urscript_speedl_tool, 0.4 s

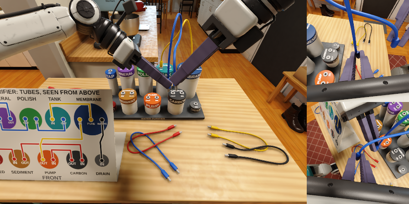R 59 183 279, -52 84 17, 58 19 80, 12. L 38 250 355, 75 66 -5, 15 -24 -96, 13. Base. Head 0 43. Camera 508, 0 68 73, 100 0 0

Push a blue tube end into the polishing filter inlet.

speedl(in_tool([0.084, 0.203, 0.087, -0.26, 0.24, 0.15]), a=5) # right
rq_move(255) # right
speedl(in_tool([0.002, -0.253, -0.061, 0.47, 0.08, -0.16]), a=5) # left
rq_move(255) # left
set_base([0.000, 0.000, 0.000])
set_head([0.00, 0.00])
